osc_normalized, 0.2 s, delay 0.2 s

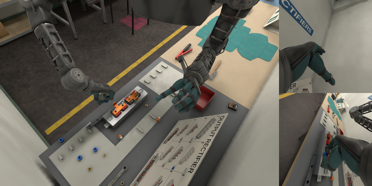R 352 -192 80, 22 24 -94, -76 64 -1, 7, tips 18 31 106, 18 62 108, 6 43 67, -10 42 60. L 460 92 395, 77 -62 -15, -50 -44 -75, 96, tips 15 12 123, 21 -106 124, 4 -106 125, -13 -107 122. Base. Camera 745 87 805, -56 -16 -81, -30 95 3

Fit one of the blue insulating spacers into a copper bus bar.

[-0.100, 0.118, 0.019, 0.001, -0.004, -0.251, 0.90, 0.000, 0.000, 0.000, 0.000, 0.000, 0.000, 0.000, 0.000, 0.000, 0.000, 0.000, 0.000, 0.000, 0.000, 0.000, 0.000, 0.000, 0.000, -1.00, 0.000, 0.000, 0.000, 0.000, 0.000, 0.000, 0.000, 0.000, 0.000, 0.000, 0.000, 0.000, 0.000, 0.000, 0.000]
